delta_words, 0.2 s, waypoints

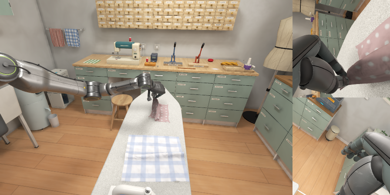R 52 -99 209, 0 100 0, 99 0 -14, 114, tips 18 -13 147, 25 124 148, 5 125 149, -15 125 145, -33 123 122. L 70 509 935, -17 78 60, -96 1 -29, 0, tips 18 -49 148, 19 -64 150, 8 -54 74, -12 -51 67, -26 -50 61. Camera 1469, 0 48 88, 100 -1 0

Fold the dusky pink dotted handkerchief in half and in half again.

R right 0 tipaway 0 L left 6 up 1 away 1 tipaway 3 cw 3 tipleft 1t501484494i503517494m500501501r500500500l501501501
